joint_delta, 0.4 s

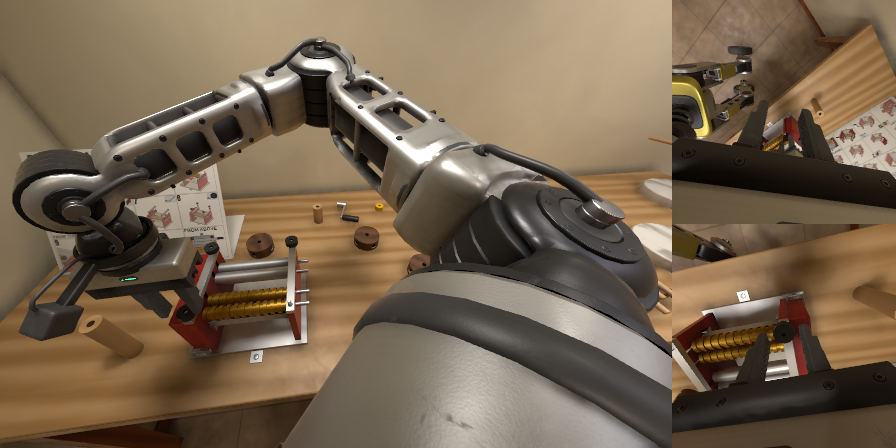R joints 104 26 -103 109 -80 79 124, 384 -55 1002, 0 0 -100, 69 73 0, 36. L joints 138 47 -98 98 -53 111 136, 359 215 1267, 0 0 -100, 98 -17 0, 37. Torso joints 445. Base. Head -52 42. Camera 91 -66 1325, 45 -59 -67, -79 -61 0

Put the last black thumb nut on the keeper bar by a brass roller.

R525504523495532528491511 B500500500 E500500
